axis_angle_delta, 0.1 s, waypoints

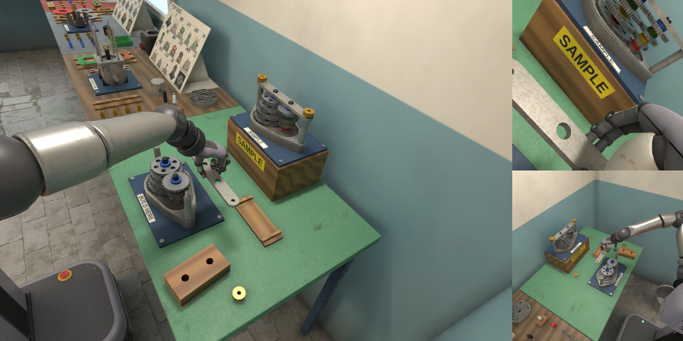R 537 -203 142, 0 0 -100, 100 0 0, 23, tips 13 21 104, 21 56 105, 6 57 105, -8 36 47. Base. Camera 300 -685 636, 46 59 -67, 84 -54 10

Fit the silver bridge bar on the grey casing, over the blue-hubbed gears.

position: -4.1 4.1 2.2; rotation: 0.70 -0.55 0.46 1.1; gripper: 0.9; thumb: 0.3 2.7 -1.0; index: -0.3 -1.4 -0.4; middle: -0.1 -1.2 -0.5; ring: 0.0 -0.1 0.0
base: 0.0 0.0 0.0
